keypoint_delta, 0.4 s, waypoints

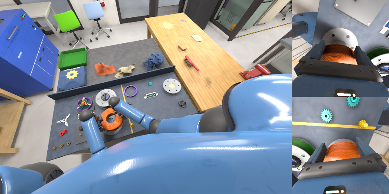R -201 796 278, 2 100 1, 52 -1 -86, 94. L -360 795 182, -1 100 -1, -51 0 86, 94. Base. Camera 913, 0 88 48, 100 0 0

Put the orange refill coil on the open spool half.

R461495485495498498498500500 L477496490500501501505501504 B500500500
